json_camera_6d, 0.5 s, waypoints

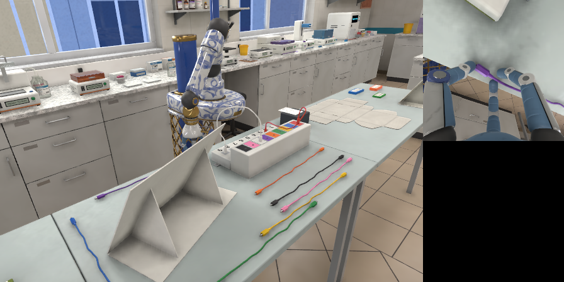R -80 58 1237, 3 91 42, -75 30 -59, 34, tips 0 -44 147, 13 8 147, -14 8 146. Base. Camera 593, -4 -90 -42
{"arm": {"position": [-0.080, 0.058, 1.237], "rotation": [0.656, 0.295, -0.695, -0.754, 0.297, -0.586], "gripper": 0.034, "thumb": [0.000, -0.044, 0.147], "index": [0.013, 0.008, 0.147], "middle": [-0.014, 0.008, 0.146]}, "base": [0.000, 0.000, 0.000]}

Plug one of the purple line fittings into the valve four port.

{"arm": {"position": [-0.081, 0.060, 1.238], "rotation": [0.656, 0.295, -0.695, -0.754, 0.293, -0.588], "gripper": 0.031, "thumb": [0.000, -0.040, 0.146], "index": [0.013, 0.008, 0.146], "middle": [-0.013, 0.008, 0.146]}, "base": [0.000, 0.000, 0.000]}
